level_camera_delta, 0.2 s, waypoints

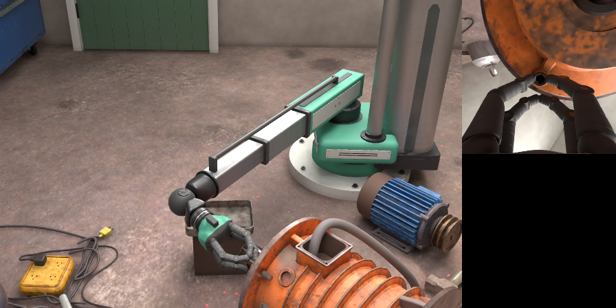R 32 884 992, 68 18 -72, 73 -28 62, 16, tips 19 -14 146, 18 18 146, -18 5 143, -18 -5 143. Camera 1184, 0 51 86, 100 1 0

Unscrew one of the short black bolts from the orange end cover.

R502501500498500502501t501497500i500501499m500502499r500498500
